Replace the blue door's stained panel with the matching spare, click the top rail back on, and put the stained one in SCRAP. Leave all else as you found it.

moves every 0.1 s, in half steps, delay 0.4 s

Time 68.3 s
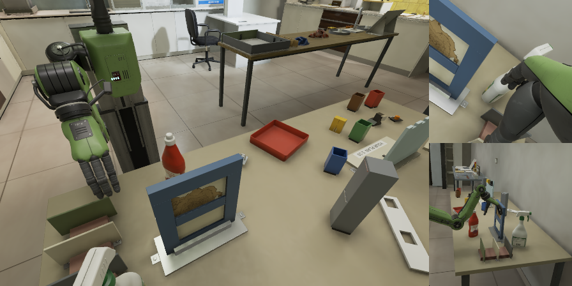C539 R439590333500600500554500416096t515488623i521606624m504606625r487607622e400600386

hold
R500496500
R500488500e500488500
R500476500e500476500
R500466500e500466500
R501456501e501458499
R500450500e503452497
R500454500e501456499
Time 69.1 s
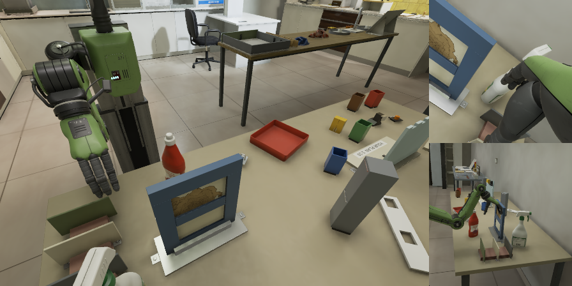C539 R439588332500600500554500416096t515488623i521606624m504606625r487607622e400599386

R500460500e500460500
R500460500e500460500
R500458500e500460500
R501462501e500462500
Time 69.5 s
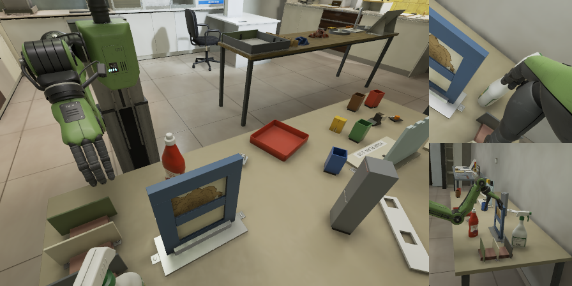C539 R439578333500600500554500416096t515488623i521606624m504606625r487607622e401590385

R501464501e499464501
R500462500e499462501
R500456500e500456500
R500456500e500458500
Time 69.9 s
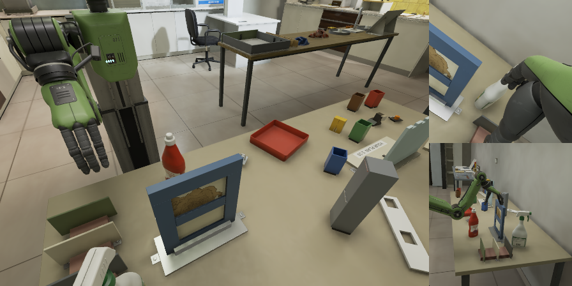C539 R439569332500600500554500416096t515488623i521606624m504606625r487607622e401581385

R500460500e500460500
R500460500e500460500
R500460500e500460500
R500460500e500462500
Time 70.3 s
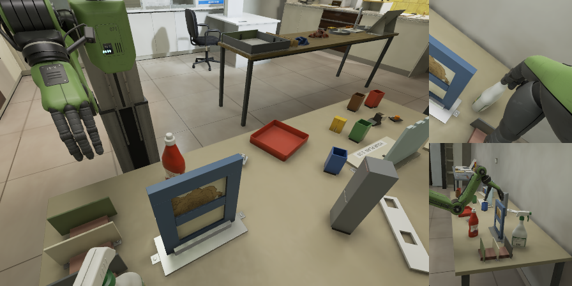C539 R439560333500600500554500416096t515488623i521606624m504606625r487607622e401572385

R499462501e500464500
R500466500e499466501
R500476500e497472506
R500488500e497484506
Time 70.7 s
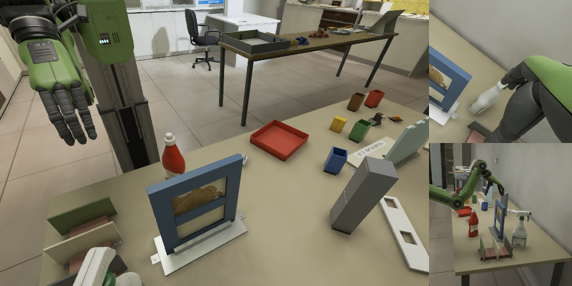C539 R439551333500600500554500416096t515488623i521606624m504606625r487607622e401563385

hold
R500500500
hold
hold
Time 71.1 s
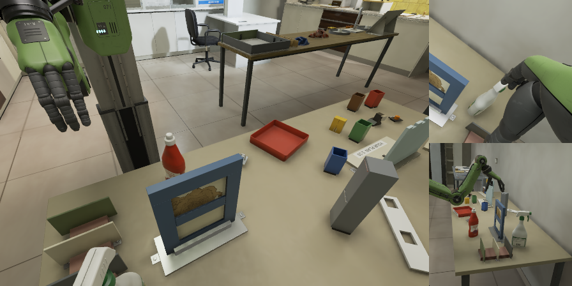C539 R439545333500600500554500416096t515488623i521606624m504606625r487607622e400556386

hold
B500500502
B500500509
B500500520
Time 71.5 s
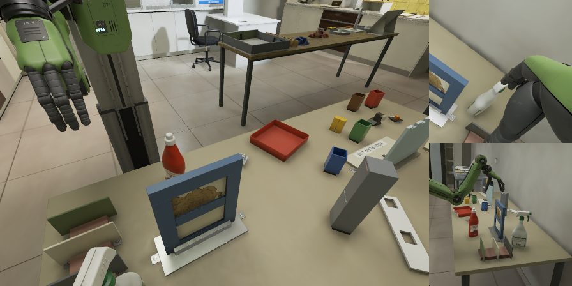C539 R439545332500600500554500416096t515488623i521606624m504606625r487607622e400556386

R504500502 B500500531
B500500540
B500500548
B500500556
R501498502 B500500563
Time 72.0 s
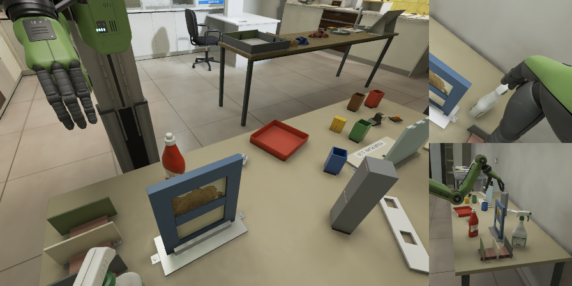C539 R443545334500600500556500417096t515488623i521606624m504606625r487607622e403555386

B500500568
B500500573
B500500577
B500500579
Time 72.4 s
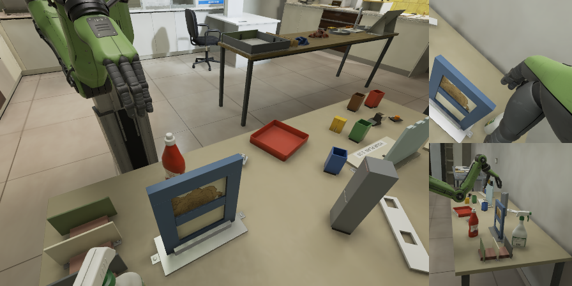C539 R464545344501600500567500426096t515488623i521606624m504606625r487607622e417555390

B500500580
B500500579
R500500502 B500500578
B500500574
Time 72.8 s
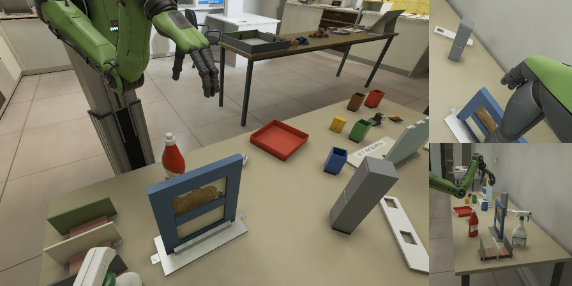C539 R494545364500600501582500442096t515488623i521606624m504606625r487607622e438555399

B500500570
B500500564
B500500558
B500500550
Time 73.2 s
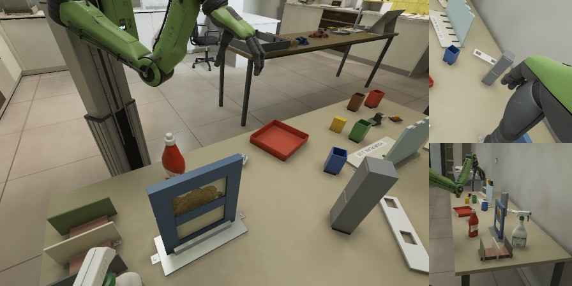C539 R520545394500600501593500464096t515488623i521606624m504606625r487607622e457555414

R498500498 B500500542
B500500532
B500500522
B500500512
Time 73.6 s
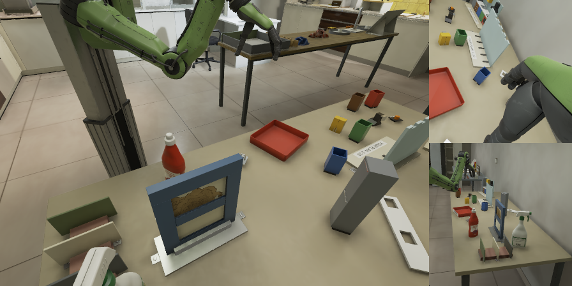C539 R536545422500600501599500483096t515488623i521606624m504606625r487607622e470555430

R498498498
hold
hold
hold
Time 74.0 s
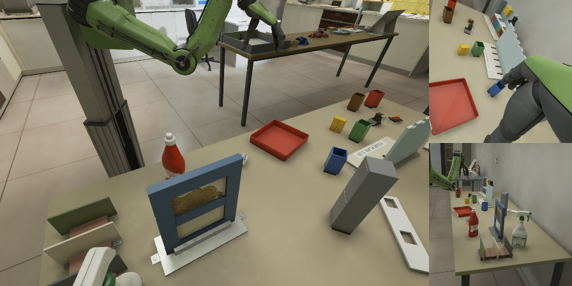C539 R542545438500600500600500493096t515488623i521606624m504606625r487607622e476555439

hold
E499500
R500500500 E487502
E462507
